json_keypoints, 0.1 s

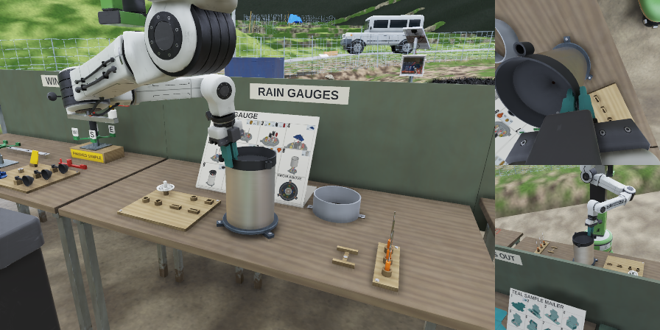R 711 110 232, 17 -8 -98, -89 41 -19, 11. Base. Camera -148 -286 548, 88 35 -33, 37 -93 0
{"arm": {"points": [690.4, 119.5, 350.0, 724.4, 103.8, 235.0, 696.9, 116.6, 229.2]}, "base": [0.0, 0.0, 0.000]}

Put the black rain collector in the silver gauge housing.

{"arm": {"points": [690.0, 119.9, 349.6, 729.1, 101.7, 235.7, 692.3, 118.8, 227.8]}, "base": [0.0, -0.1, 0.000]}
